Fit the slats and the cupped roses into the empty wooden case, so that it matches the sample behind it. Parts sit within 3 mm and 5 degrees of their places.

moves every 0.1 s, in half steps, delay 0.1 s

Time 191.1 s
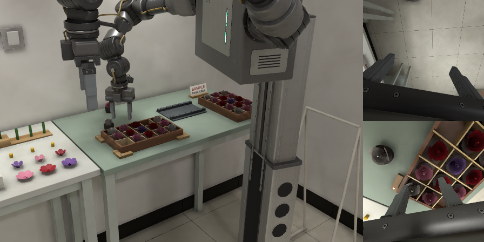C524 R438664626501600500599499484058e448563676 L452575446500600500533500406110e512493433

R431512575e516484524 L501500499
R444508560 L501500499
R469504537 L500500500
hold
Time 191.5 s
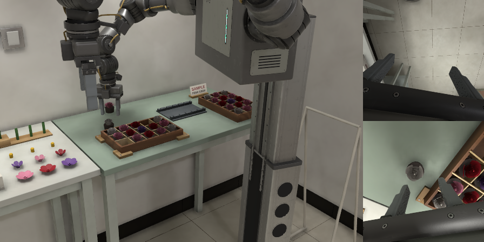C524 R424666641501600500599499485058e451560681 L452575446500600500533500406110e512493433

hold
hold
R500500497 L501500499
R497514500500500500497
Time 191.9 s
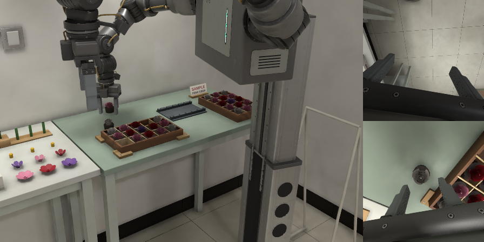C524 R423666643501600500599499485058e451560682 L452575446500600500533500406110e512493434

R494534506
R494550509
R494550506501500501497
R499540501
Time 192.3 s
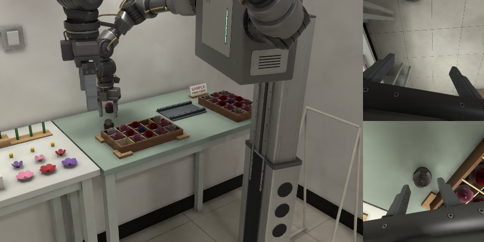C524 R422672643501600500599499485055e451563680 L452575446500600500533500406110e512493433

R500520500499500501497
R500506500499500501500
R501500501500500500497
hold
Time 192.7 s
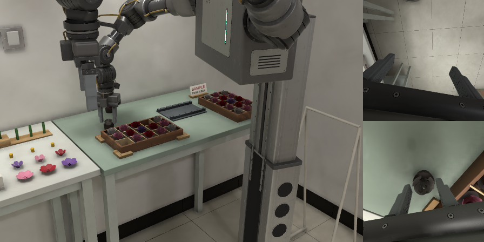C524 R421677644500600500599500485049e450566679 L452575446500600500533500406110e512493433

R500500500500500500497
hold
R500500500500500500497
hold
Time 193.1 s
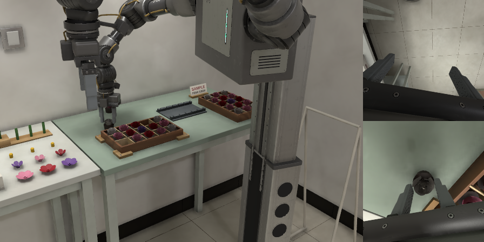C524 R421677644500600500599500485043e450566679 L452575446500600500533500406110e512493433

R501494499500500500497
R501468499
R500436497
R507410487
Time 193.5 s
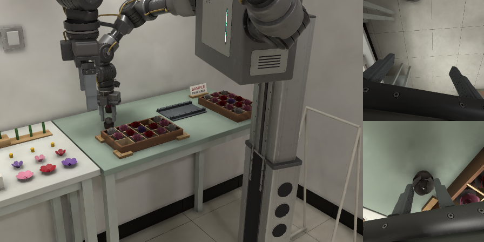C524 R422674643500600500599500485041e450565679 L452575446500600500533500406110e512493433

R515406470e502456513
R531430443e487468493
R542462415
R552490399
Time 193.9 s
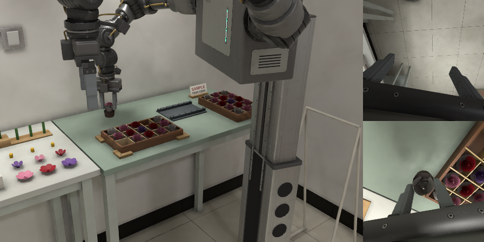C524 R424659638499600500599501484041e451557682 L452575446500600500533500406110e512493433

R552500396
R553506398
R553506398
R553504398e454522410
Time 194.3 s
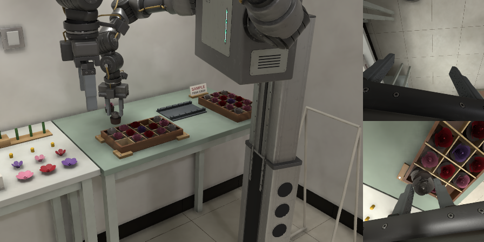C524 R435658616500600500599500485041e443561672 L452575446500600500533500406110e512493433

R552504402
R543502413
R536504432
R520502460
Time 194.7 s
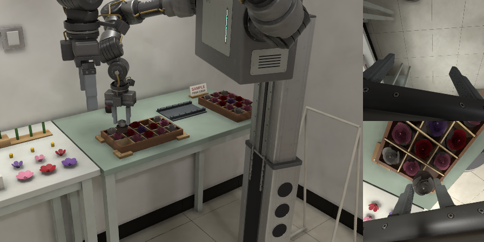C524 R444659598500600500599500485041e435565654 L452575446500600500533500406110e512493433

hold
hold
hold
hold
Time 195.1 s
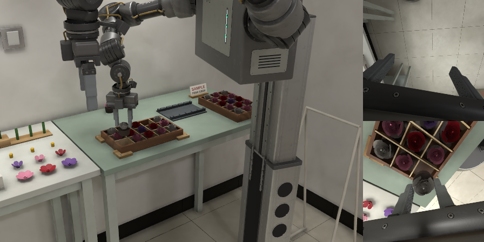C524 R446659595500600500599500485041e434567649 L452575446500600500533500406110e512493433

R501522499
R501546499
R501564499
R500564500
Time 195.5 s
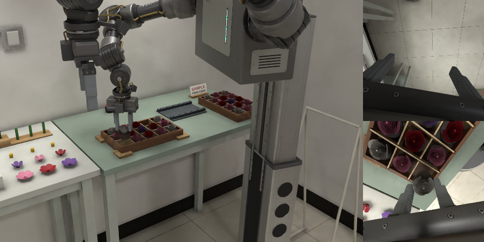C524 R446665594500600500599500485041e434569649 L452575446500600500533500406110e512493433

R501556501
R500542503
R501524501
R501510499500500500507e499502496
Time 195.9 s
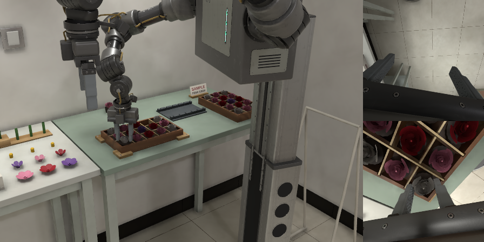C524 R446674595500600500599500485041e436576648 L452575446500600500533500406110e512493433

hold
R499502499
hold
hold
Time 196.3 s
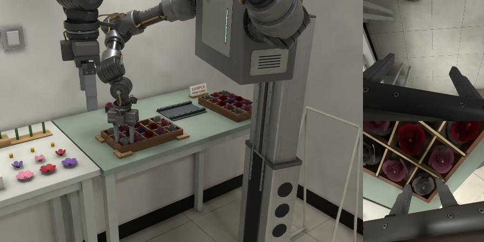C524 R446676594500600500599500485048e436577647 L452575446500600500533500406110e512493433

hold
R501464501
R500432506500502500510
R492422523499510501500
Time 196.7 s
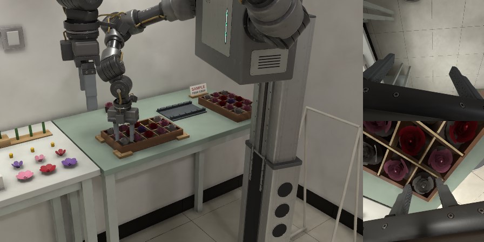C524 R446672595500600500599500485048e436576648 L452575446500600500533500406110e512493433

R486438543500520503500
R479464561500530503500
R476486572497538503500
R472500579497542503500e536480583
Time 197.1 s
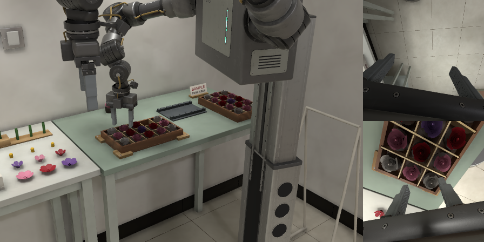C524 R443661603499600500595501470058e437568656 L452575446500600500533500406110e512493433

R472504582497542503500e540480579
R471504584499540504500
R472504585499540504500
R472506582499540504500
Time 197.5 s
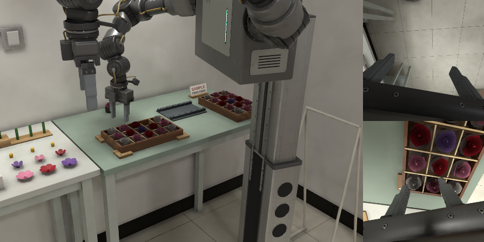C524 R438662619496600498583503445058e445564672 L452575446500600500533500406110e512493433

R472506582497542503500
R474506584497542503500
R472504585497542506500
R472504585497540506500
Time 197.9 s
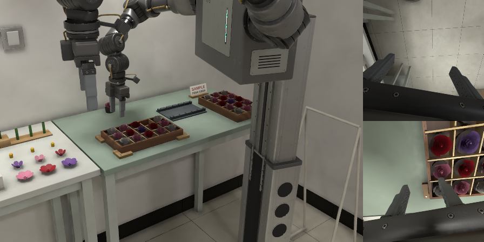C524 R433663635494600498565503424058e454561684 L452575446500600500533500406110e512493433

R472504585499540504500
R475504582499540504500
R472504582499542504500
R471504581497540503500
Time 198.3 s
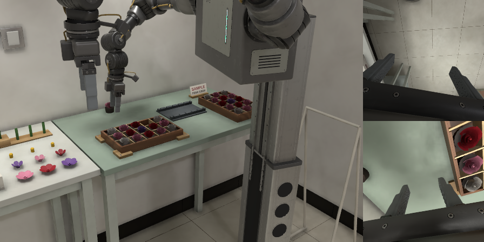C524 R428664652490600499542504409058e462559692 L452575446500600500533500406110e512493433

R472506582497540503500
R471506584499540504500
R472504585499542504500e517488514
R472504582499542504500e514490511
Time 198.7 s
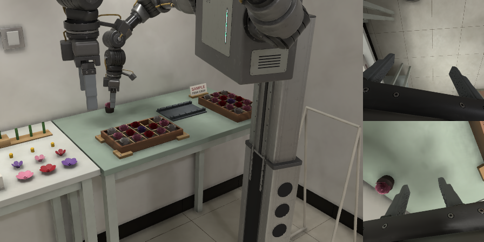C524 R422665668488599501515503401058e468557697 L452575446500600500533500406110e512493433

R471504584499542504500e511492508
R474504584499540504500
R474504581499540504500
R476504572499534504500
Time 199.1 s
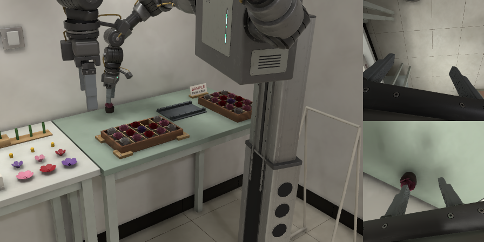C524 R417666685486599503488501401058e470556698 L452575446500600500533500406110e512493433

R481504557499528504500
R489500531499516501500
hold
R500500500
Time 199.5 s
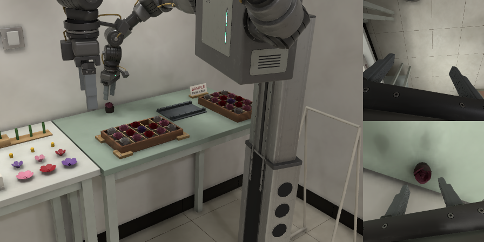C524 R414667694485599504471499404058e470556698 L452575446500600500533500406110e512493433

R501500499
hold
hold
R499522501500500500497
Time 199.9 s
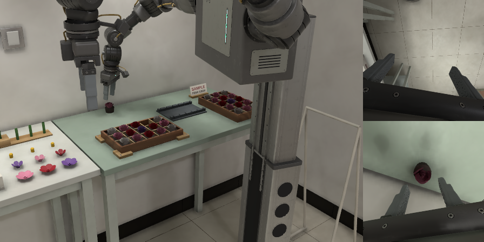C524 R414667694485599504471500404058e470557698 L452575446500600500533500406110e512493433

R499544501
R500556500
R500546500501500501497
R501528501
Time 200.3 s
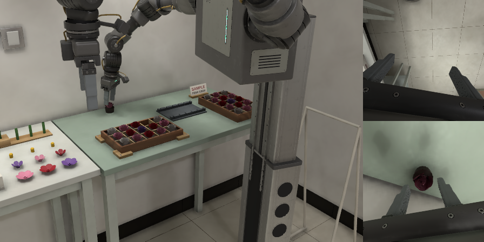C524 R414675694485599504471500404052e468560696 L452575446500600500533500406110e512493433

R501512501500500500497
R501502501500500500500
R500500497500500500497
hold
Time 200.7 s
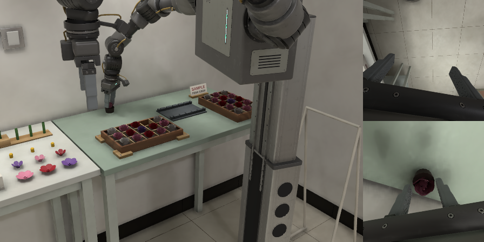C524 R414677694485599504471500404046e467563695 L452575446500600500533500406110e512493433

R499498499500500500497
hold
R501498501500500500497
R501500501
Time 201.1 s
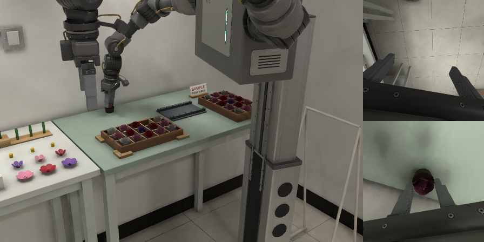C524 R414677694485599504471500404041e467563695 L452575446500600500533500406110e512493433

R500500500500500500497
R500482500
R500448500
R504418496500498500500
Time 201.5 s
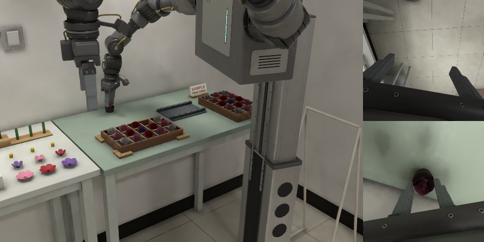C524 R414675694485599504471500404041e467562695 L452575446500600500533500406110e512493433

R514406483500494500500
R522422474500484500500
R522450472500472500500
R524476470500462500500
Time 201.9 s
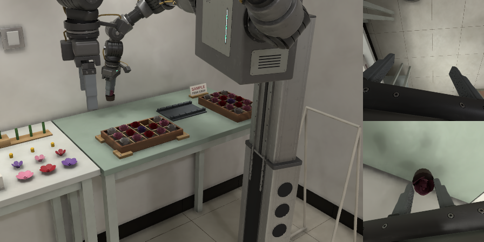C524 R417659691484599504478500402041e474553701 L452575446500600500533500406110e512493433

R525492469499458499500
R529498464499456499500
R532500462500458500500
R535500462500458500500
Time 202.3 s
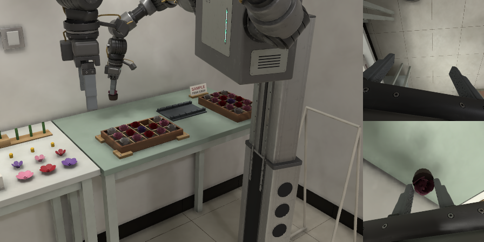C524 R421657685484599499506500400041e477551703 L452575446500600500533500406110e512493433

R536500460500458500500
R535502459499458499500
R534504457499456499500
R534504460499456499500
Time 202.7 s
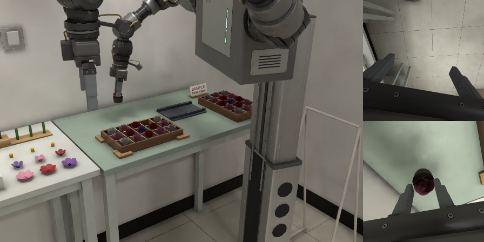C524 R428658677485599495534500406041e480550704 L452575446500600500533500406110e512493433

R534502460500458500500
R535500462500458500500
R535500462500458500500
R538502462500458500500
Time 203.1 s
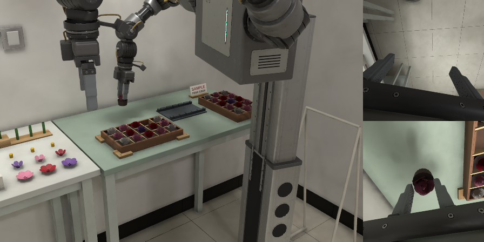C524 R434658669488599491559500420041e481550705 L452575446500600500533500406110e512493433

R538502462500458500500
R542502457499458499500
R549502450499458499500
R559502443499458499500
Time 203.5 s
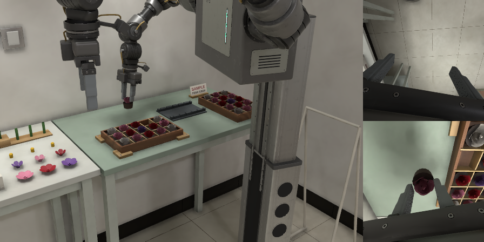C524 R442658661491599488580500439041e481550705 L452575446500600500533500406110e512493433

R565502443499458501500
R566502442499458501500
R567502443500458500500
R560500447500460500500e480512489
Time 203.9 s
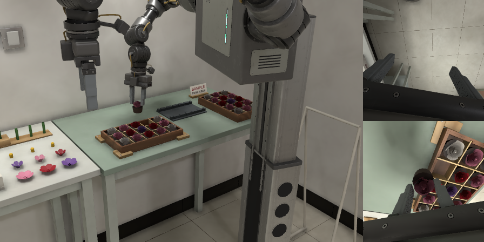C524 R454659650494599485593500464041e480551704 L452575446500600500533500406110e512493433

R551500457500466500500e479508487
R534500471500478500500e484506490
R520502486
R507500496
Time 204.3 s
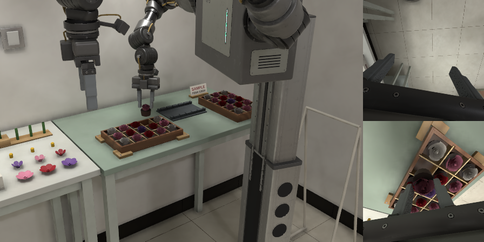C524 R463659642497599485599500484041e477553702 L452575446500600500533500406110e512493433

hold
R500500500
R499504499
R499522499
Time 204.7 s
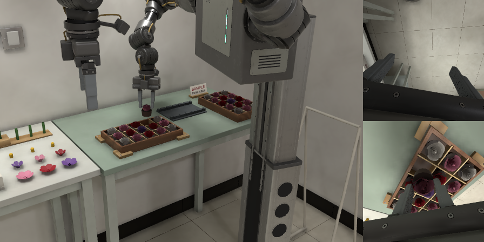C524 R463659642497599485599500484041e476554702 L452575446500600500533500406110e512493433

R500544500
R500560500
R500564500
R500554500
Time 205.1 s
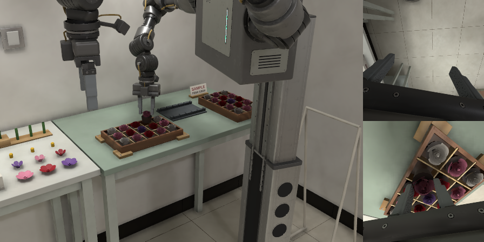C524 R463668642498599485599500484041e474557700 L452575446500600500533500406110e512493433

R501542501
R500522500
R500510500500500500507
R499502499
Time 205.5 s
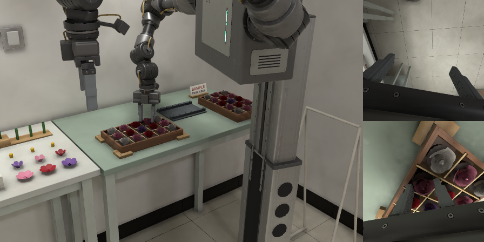C524 R463675642498599485599500484041e471562698 L452575446500600500533500406110e512493433

hold
hold
R500500500
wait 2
R501470499
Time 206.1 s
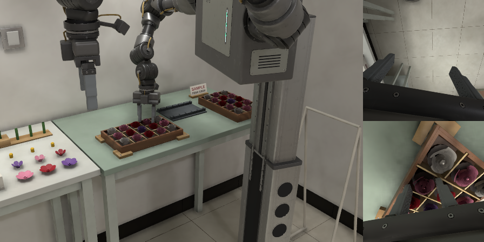C524 R463675642498599485599500484048e471562698 L452575446500600500533500406110e512493433

R501436501500500500540
R501408507503500500540
R504398516507498499540
R504392524514498497540
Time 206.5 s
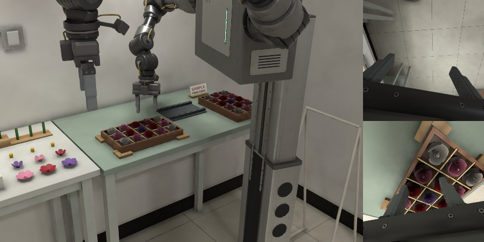C524 R463663642498599486599500484069e474557701 L452575446500600500533500406110e512493433

R504394532520500497534
R504412532520500497500
R504432530517500497500
R503460520511500497500
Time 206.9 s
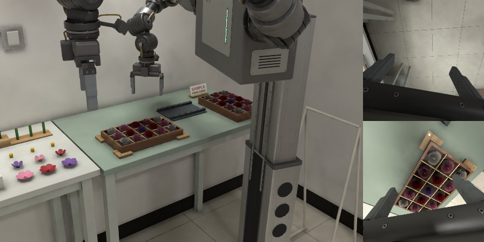C524 R464644648499600496599500485110e479549704 L452575446500600500533500406110e512493433

hold
hold
hold
hold
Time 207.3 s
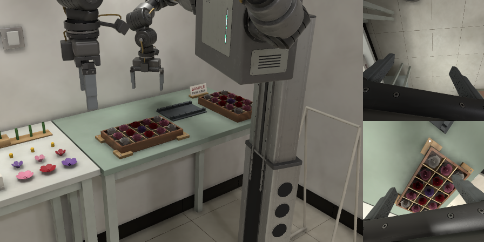C524 R465641650500600500599500484110e479548704 L452575446500600500533500406110e512493433

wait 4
R499500499
hold
hold
hold
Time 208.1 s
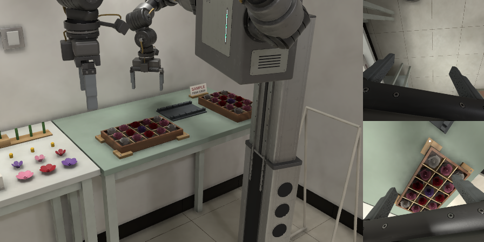C524 R465641650500600500599500484110e478549704 L452575446500600500533500406110e512493433

hold
hold
hold
hold
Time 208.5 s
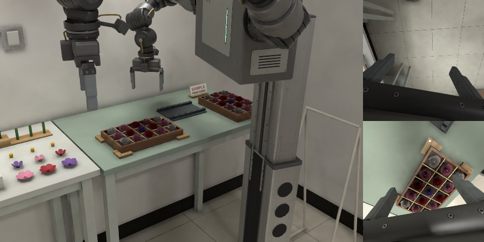C524 R465641650500600500599500484110e478549704 L452575446500600500533500406110e512493433

hold
hold
hold
hold
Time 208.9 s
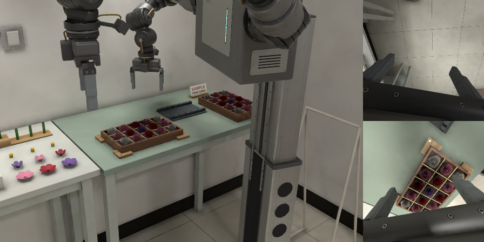C524 R465641650500600500599500484110e478549704 L452575446500600500533500406110e512493433

done
